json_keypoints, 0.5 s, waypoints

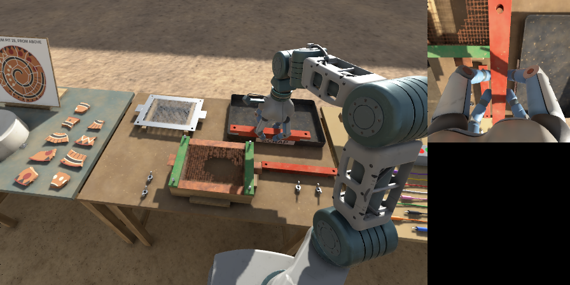R 550 59 144, 0 1 -100, 74 -68 0, 42, tips 0 -30 157, 31 0 157, 0 30 157, -31 0 156. Base. Head 9 50. Camera 16 175 692, 64 10 -77, 16 -99 0
{"arm": {"points": [549.5, 58.7, 263.7, 527.2, 80.2, 143.8, 572.5, 38.5, 143.7], "thumb": [0.0, -30.2, 156.6], "index": [30.9, 0.0, 157.0], "middle": [0.0, 30.4, 156.8], "ring": [-30.9, 0.0, 156.2]}, "base": [0.0, 0.0, 0.000], "head": [0.156, 0.872]}

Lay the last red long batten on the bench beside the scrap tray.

{"arm": {"points": [560.7, -67.1, 238.1, 543.6, -51.0, 118.1, 578.2, -82.9, 118.1], "thumb": [0.0, -17.1, 151.4], "index": [10.9, 0.0, 148.4], "middle": [0.0, 10.6, 148.3], "ring": [-13.4, 0.0, 148.6]}}
